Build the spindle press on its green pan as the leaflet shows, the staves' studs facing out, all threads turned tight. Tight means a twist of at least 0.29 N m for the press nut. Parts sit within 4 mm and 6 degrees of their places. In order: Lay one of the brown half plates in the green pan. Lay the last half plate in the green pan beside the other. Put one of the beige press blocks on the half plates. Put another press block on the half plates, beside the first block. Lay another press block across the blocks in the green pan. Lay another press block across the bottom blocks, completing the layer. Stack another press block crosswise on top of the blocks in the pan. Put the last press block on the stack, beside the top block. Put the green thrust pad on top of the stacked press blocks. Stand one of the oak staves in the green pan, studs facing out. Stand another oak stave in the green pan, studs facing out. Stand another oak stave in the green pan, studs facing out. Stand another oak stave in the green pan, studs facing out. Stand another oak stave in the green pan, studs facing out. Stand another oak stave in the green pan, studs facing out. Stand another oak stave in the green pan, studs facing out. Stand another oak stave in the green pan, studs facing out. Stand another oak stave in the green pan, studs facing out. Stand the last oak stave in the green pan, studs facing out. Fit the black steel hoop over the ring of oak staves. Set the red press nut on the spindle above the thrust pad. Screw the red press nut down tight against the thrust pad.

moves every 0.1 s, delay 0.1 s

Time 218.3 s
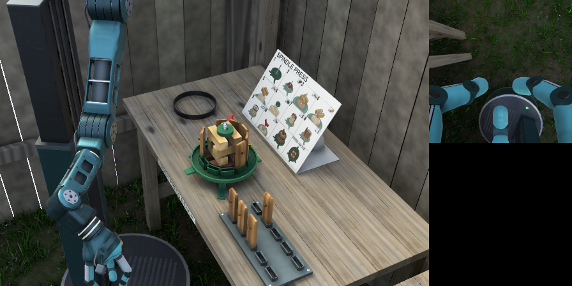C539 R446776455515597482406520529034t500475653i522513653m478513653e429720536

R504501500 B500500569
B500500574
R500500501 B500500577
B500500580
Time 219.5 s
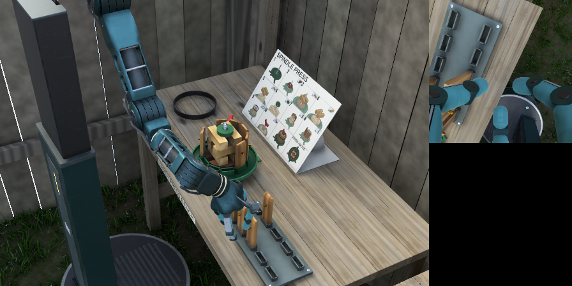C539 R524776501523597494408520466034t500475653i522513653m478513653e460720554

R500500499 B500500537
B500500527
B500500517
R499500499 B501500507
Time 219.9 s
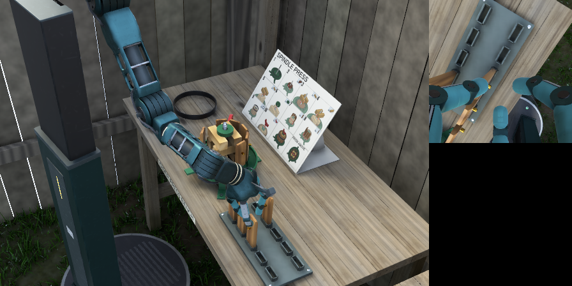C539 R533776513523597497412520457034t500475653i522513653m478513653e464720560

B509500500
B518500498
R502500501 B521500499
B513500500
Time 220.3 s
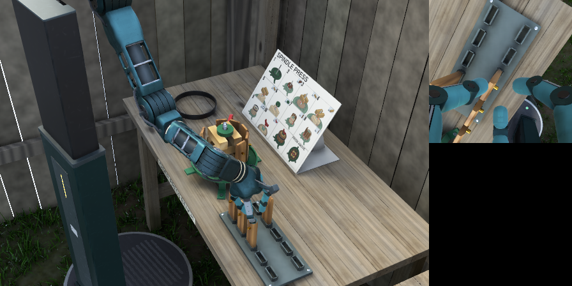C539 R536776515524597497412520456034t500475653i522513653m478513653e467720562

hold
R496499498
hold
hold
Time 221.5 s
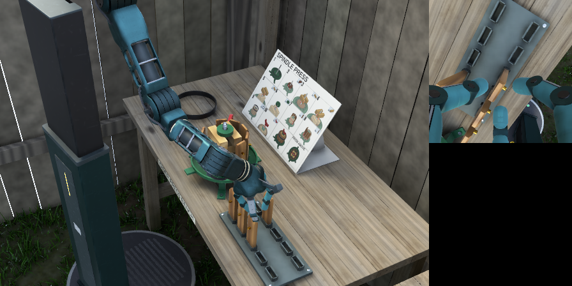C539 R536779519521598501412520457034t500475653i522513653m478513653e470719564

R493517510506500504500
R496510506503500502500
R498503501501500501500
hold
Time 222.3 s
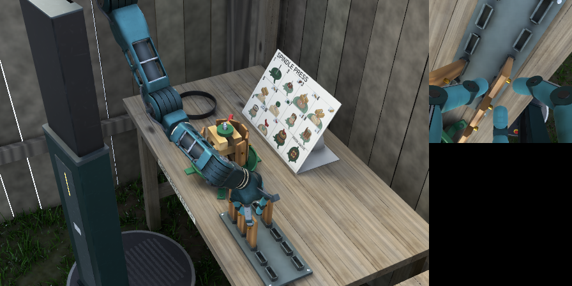C539 R534787522516598508411518458034t500475653i522513653m478513653e471718562

R501514500
R500508500
hold
hold
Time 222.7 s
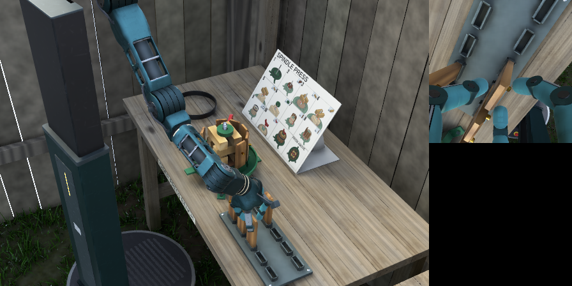C539 R534792522516598508411518458034t500475653i522513653m478513653e473715560

hold
hold
Rt500504502i496498501m504498501
hold
Rt500504502
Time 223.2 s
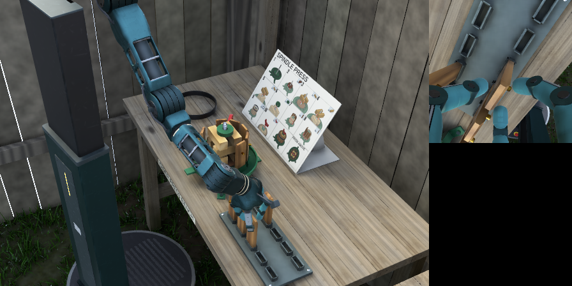C539 R534792522516598507411518458033t500475653i521512653m479512653e473715561

Rt500508499i495497499m505497499
Rt500509498i495497499m505497499
Rt500508498i494497499m505497499
Rt500508498i495497499m505497499
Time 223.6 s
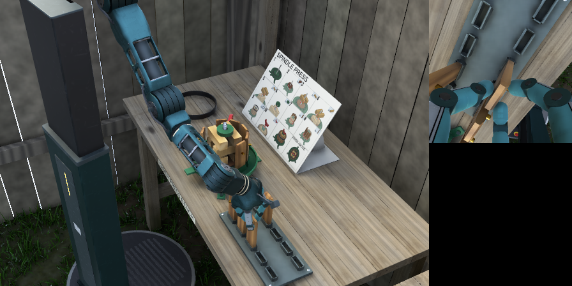C539 R534792522516598507411518458020t500483654i516509653m484509653e473715561

Rt500511496i494497498m506497498
Rt500512495i493496497m506496498
Rt500514493m507496497
Rt500515493i492495496m508496497
Rt500515492m508495496
R500499500
R500490500
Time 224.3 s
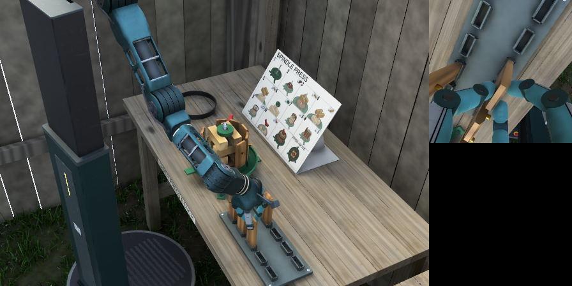C539 R534792522516598507411517458017t500485654i515509654m485509654e473715561

R500480500499498499500
R500477501493492498500
R499479504486485496500
R499480509479476495500
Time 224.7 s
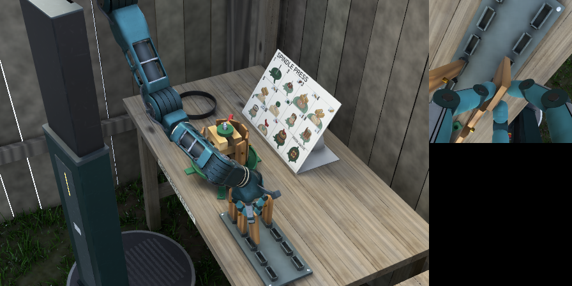C539 R534785522517598502415516450016t500485653i515509654m485509654e471719564

R498480514475470494500
R497479521473466495500
R496478527472465497500
R495477535470462499500
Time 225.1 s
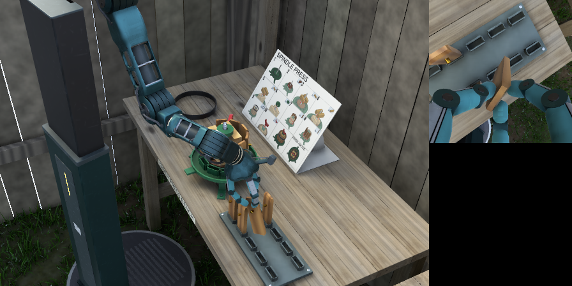C539 R534776529530592476447496415016t500485653i515509654m485509654e465728576

R494478541469460500500
R494478545469459500500
R493479548470458499500
R492479550471458499500
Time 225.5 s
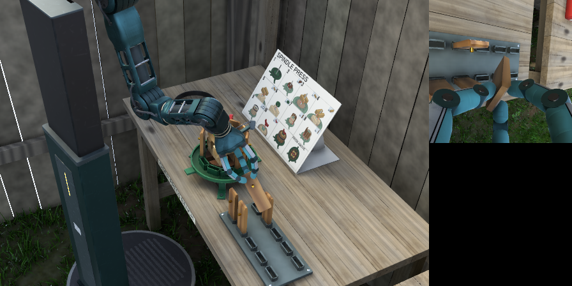C539 R531766546551577461500454411016t500485653i515509654m485509654e456735592

R491480552472457499500
R491481554472456500500
R490483555473456500500
R488486557474455500500
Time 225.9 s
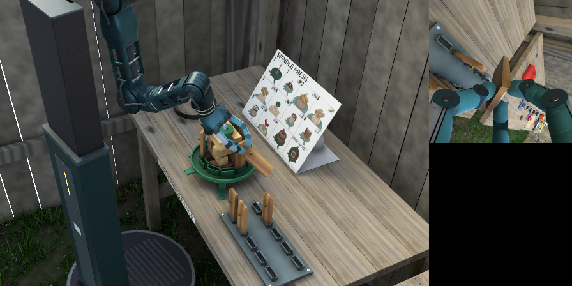C539 R528757569574561472546424454016t500485653i515509654m485509654e444739605

R487488558475454501500
R486490558475454502500
R486493557476454502500
R485496554477454502500
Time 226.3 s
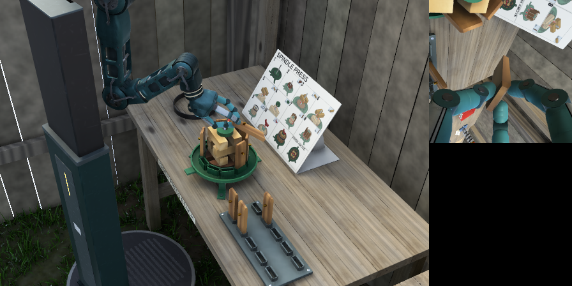C539 R522752595581558504556420521016t500485653i515509654m485509654e431739610

R484499552478453502500
R483502548479452503500
R483505544479452505500
R482509538479453506500
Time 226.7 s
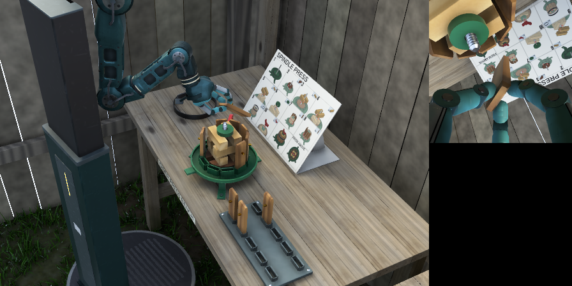C539 R514753617564568535524438575016t500485653i515509654m485509654e426738608

R482514532479454508500
R482521524476455510500
R483527517472458511500
R486530510469462510500
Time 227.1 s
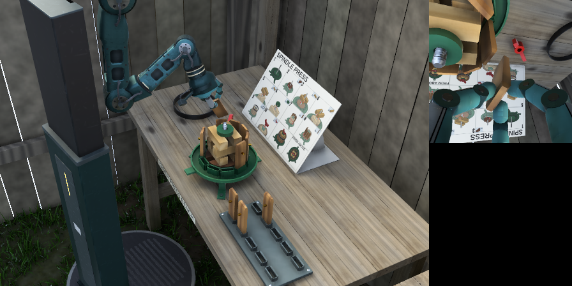C539 R506760630527588539472468591016t500485653i515509654m485509654e431739606

R489530505467467508500
R492525500469474505500
R496517499474481502500
R499509499485490501500
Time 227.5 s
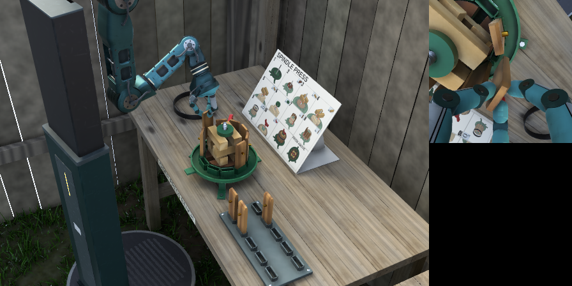C539 R501772631507600502436503576016t500485653i515509654m485509654e435739606

hold
hold
hold
R503500497502501501500
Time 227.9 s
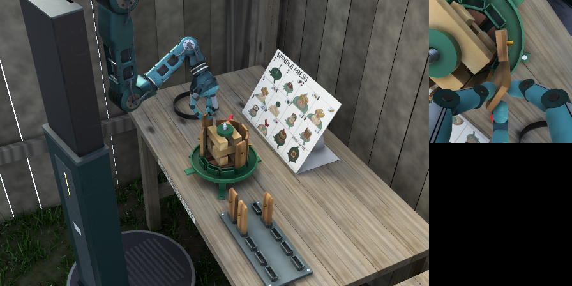C539 R501774630506600493431509572016t500485653i515509654m485509654e437739607

R506501494503501502500
R505502496
R503503498
R501504499
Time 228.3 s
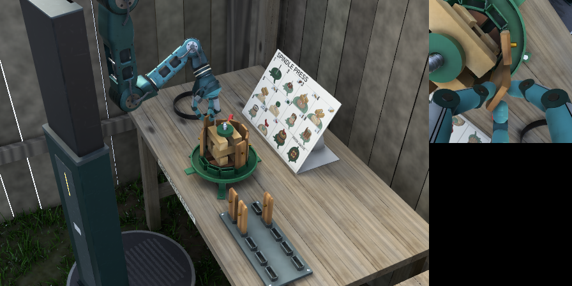C539 R502775629504600496432506573016t500485653i515509654m485509654e437739607

R500505500
R499506500
R500507500
R500507500
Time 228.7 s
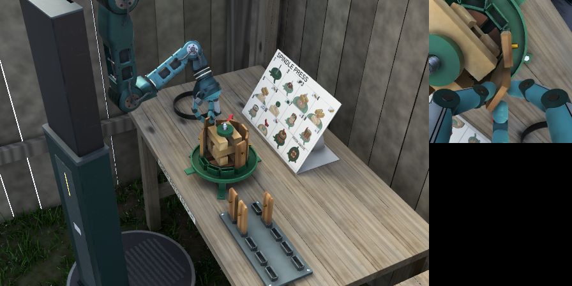C539 R502777629504600496432506573016t500485653i515509654m485509654e436739607

R500506500
hold
hold
hold
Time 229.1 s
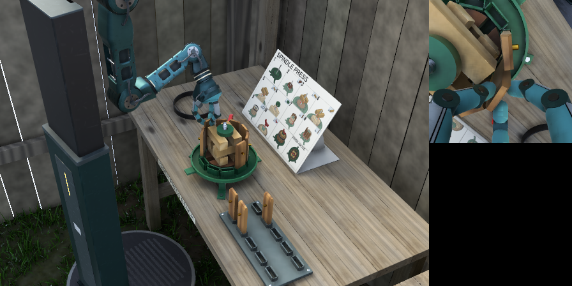C539 R503779629504600496432506573016t500485653i515509654m485509654e436739607

Rt500501500i504502500m496502500
Rt500501500
Rt500501500
Rt500501499i504502499m496502499
Ri504502499m496502499
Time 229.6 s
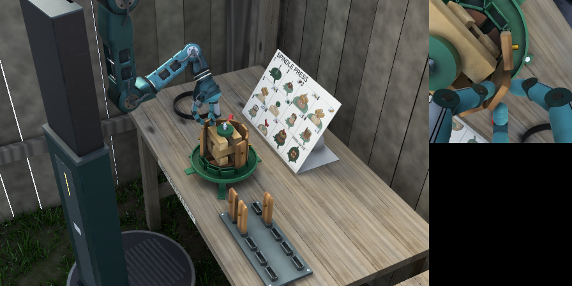C539 R503779629504600496432506573022t500484654i518511654m482511654e436739607

hold
Ri505503501m495503501
Ri502501501m496502501
Ri501501500m497502500
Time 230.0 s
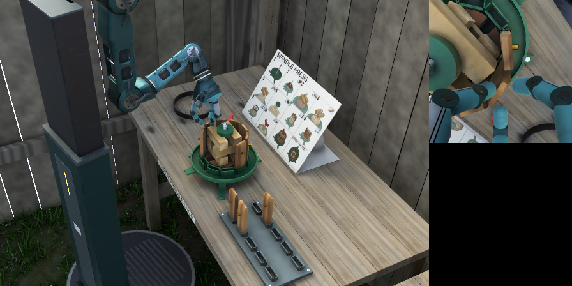C539 R503779629504600496432506573028t500485653i522513653m478513653e436739607

hold
hold
hold
hold
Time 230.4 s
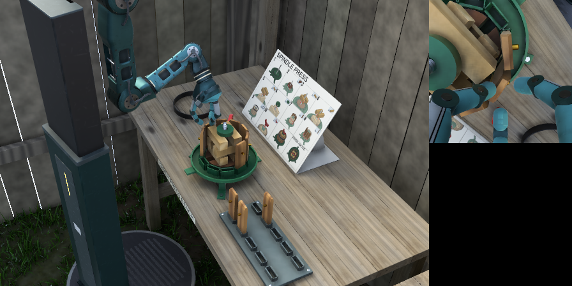C539 R503779629504600496432506573031t500485653i523513653m475514653e436739607

hold
hold
hold
R500493500505504498500t500490500i499499500m503498500
R499486498510509494500
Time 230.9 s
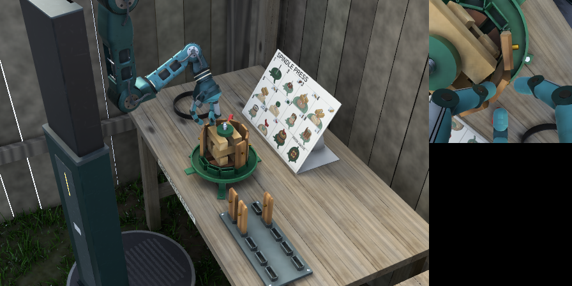C539 R503779629505600497432506573031t500485653i523513653m475515653e436739607

R499484493518520490500
R500485487525532488500
R501486480526541489500
R502488475524544493500
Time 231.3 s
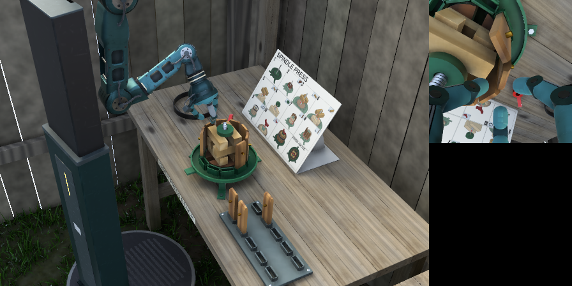C539 R503772625523595521462489592034t500475653i522513653m478513653e429738603

R505492472522546496500
R507496471520547497500
R508500471519547498500
R508502471519547497500
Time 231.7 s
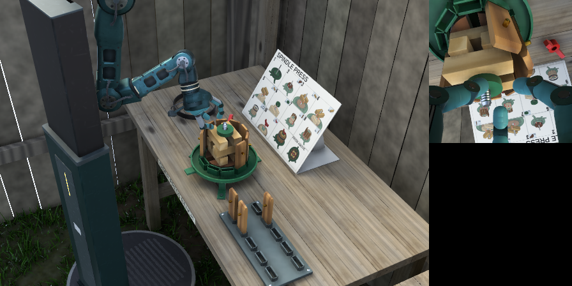C539 R506769614546585527525459588034t500475653i522513653m478513653e423738606

R508505472519547496500
R508507473518547496500
R509509473518548496500
R510510473518548497500
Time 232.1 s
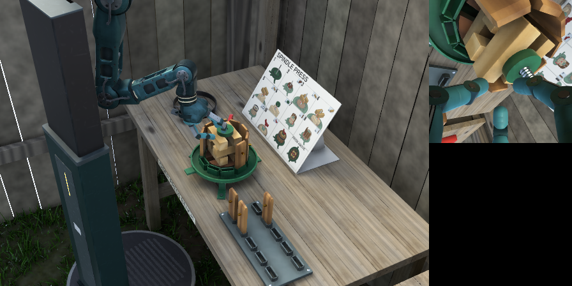C539 R510771601564576510568437538034t500475653i522513653m478513653e423738610

R509512473518548498500
R508512472518548500500
R508512472519548501500
R508511472520547503500
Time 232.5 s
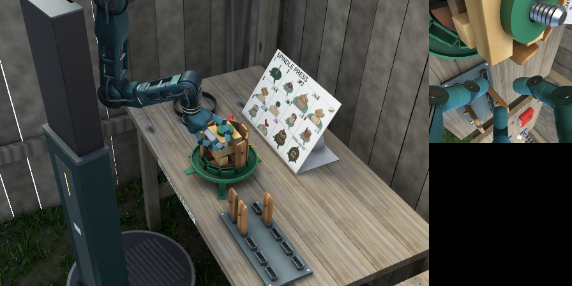C539 R514776589563576484569435468034t500475653i522513653m478513653e427738611

R508511471520547505500
R509509470520547506500
R509507470520547507500
R508506470520547508500
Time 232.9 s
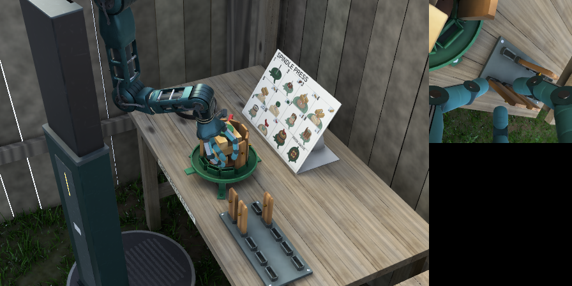C539 R517780576541587471530457415034t500475653i522513653m478513653e440739607

R507505470519547508500
R507504470519547508500
R506504471519546508500
R505504472519546508500
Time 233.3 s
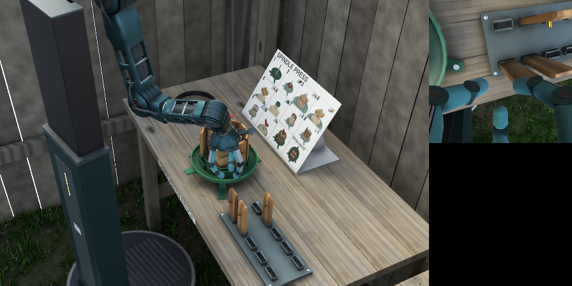C539 R520783563511597480468485406034t500475653i522513653m478513653e453737597

R504504474519545508500
R504504476518542508500
R504504480515535506500
R502504485511526505500
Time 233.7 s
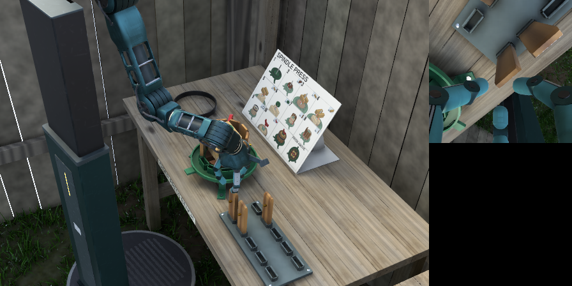C539 R521785553494600507419499442034t500475653i522513653m478513653e462732586

R501502492506514503500
R500500498
hold
hold
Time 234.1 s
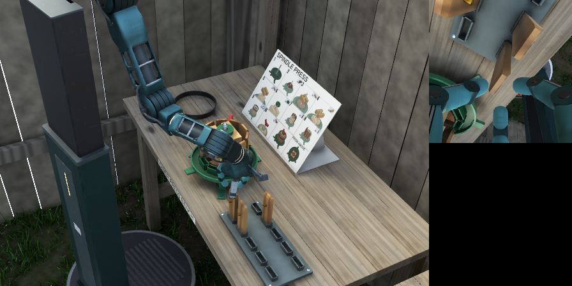C539 R521786550492598517409500458034t500475653i522513653m478513653e464730581

R500510500499500499500
R500518500
R499519500
R500514500
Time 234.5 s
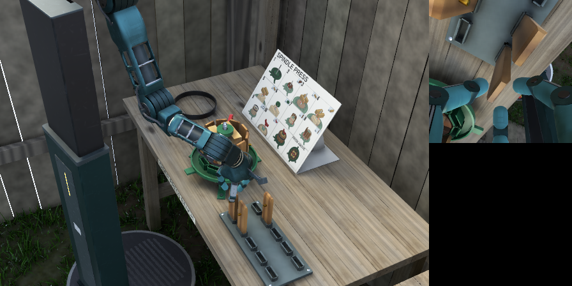C539 R521790550493599516409500458034t500475653i522513653m478513653e464731581

R500508500
hold
hold
Rt500505502i496498501m504498501
hold
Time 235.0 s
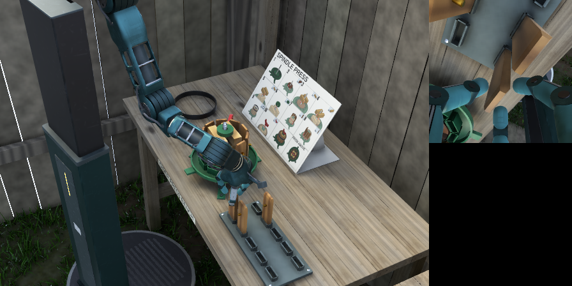C539 R521793550493599516409501458034t500475653i522513653m478513653e464730581

Rt500505501
Rt500509498i495497500m505497500
Rt500508498i495497499m505497499
Ri494497499m506497499
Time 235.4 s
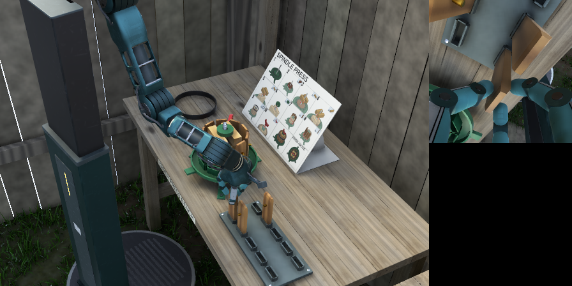C539 R521793550493599516409501457021t500483654i517510654m483510654e464730581

Rt500508497i494496498m507496498
Rt500511495i493496497m507496497
Rt500513494i492496496m508495496
Rt500514493i492495496
Rt500514493m508495496
Rt500514492
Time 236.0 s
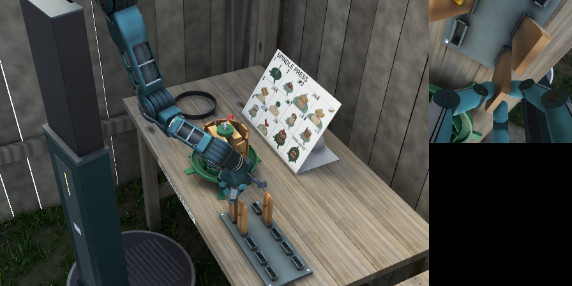C539 R521793550493599516409501457016t500485654i515508653m485508653e464730581

R500498500
R500489500
R500481501499500500500
R498478505498501499500
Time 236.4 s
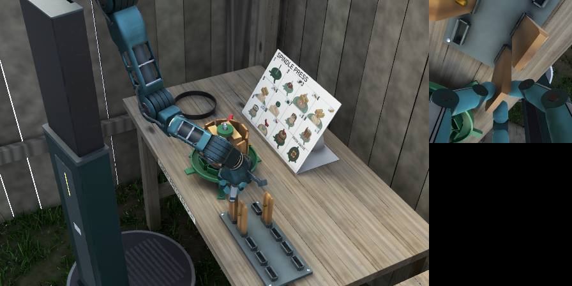C539 R521790550493599515409500458016t500485653i515508653m486508653e464731581

R495480512496503499500
R488481526496503499500
R481482541498502500500
R476483551499502500500
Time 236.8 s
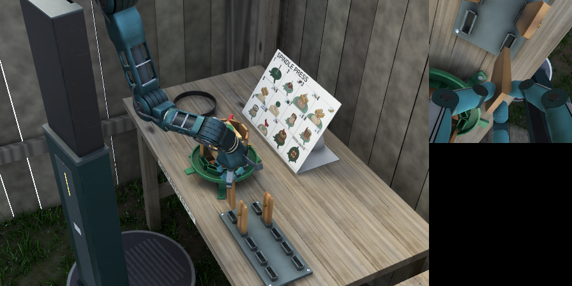C539 R518782558495599510408500461016t500485653i515508653m486508653e458734588

R474483556
R472485559501500499500
R471488558502499500500
R473494555503498501500
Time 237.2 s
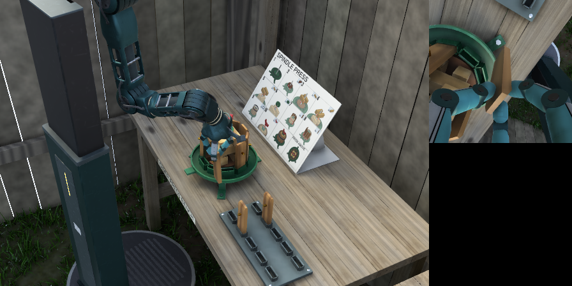C539 R506775582496599510408500462016t500485653i515508653m486508653e443739604

R477499550504497502500
R482502539504498502500
R488502527504499501500
R494501514503499501500
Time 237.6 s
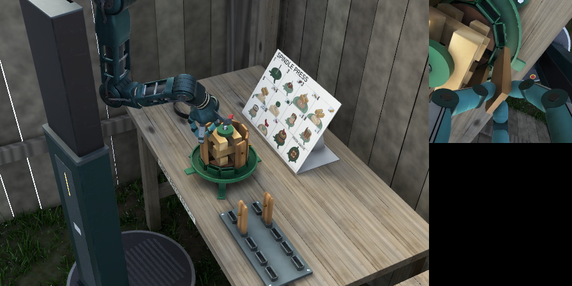C539 R497775602494599514409500459016t500485653i515508653m486508653e429738613

R498500504
hold
hold
R504502501499500502500
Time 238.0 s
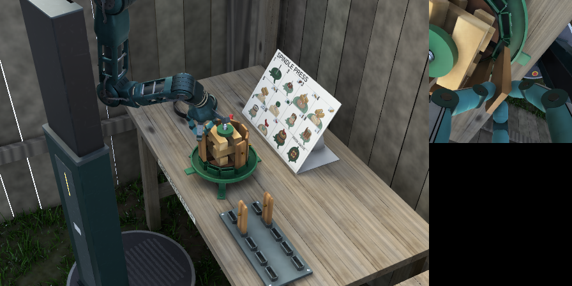C539 R496775604493598516409500458016t500485653i515508653m486508653e427738613

R508504503498499503500
R508504503498499502500
R504503501
R501504500
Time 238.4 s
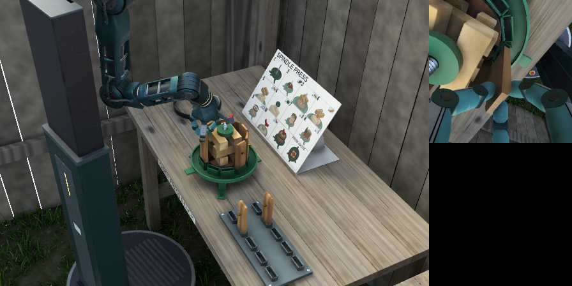C539 R498776605490599514410496457016t500485653i515508653m486508653e429738611

R499505500
R499506500
R500506500
R500507500
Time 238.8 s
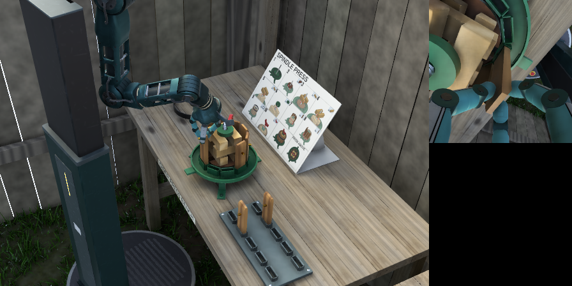C539 R498778605490599514410497457016t500485653i515508653m486508653e429738612

R500507500
hold
R500501500
hold
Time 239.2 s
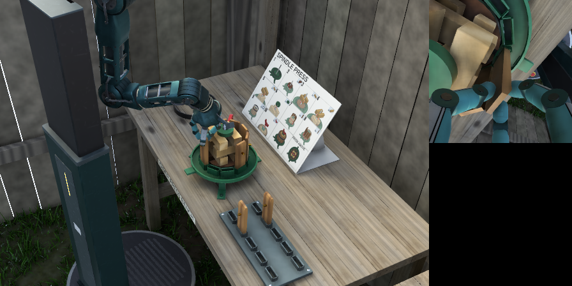C539 R498781605490599514410497457016t500485653i515508653m486508653e428738612

hold
Rt500501500i504502500m496502500
Rt500501500
Rt500501500
Rt500501499i504502499m496502499
Ri504502499m496502499
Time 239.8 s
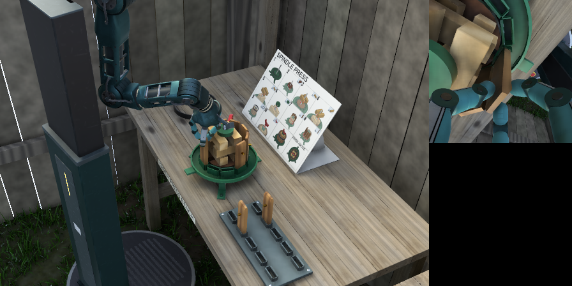C539 R498781605490599514410497457022t500484654i518510653m482510653e428738612

hold
Ri505503500m495503500
Ri503502501m497502501
hold
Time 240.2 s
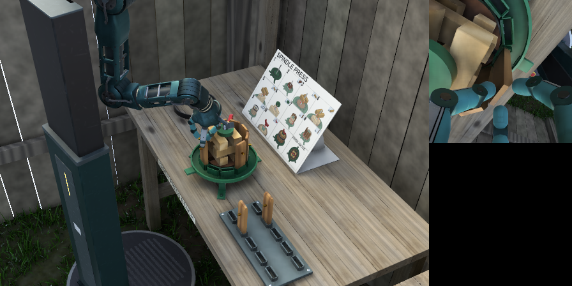C539 R498781605490599514410497457027t500484653i522513652m478513652e428738612

hold
R500493501497495499500t500490500i498499499m502499499
R500487500493487498500i498499499m502499499
R501487496487474495500
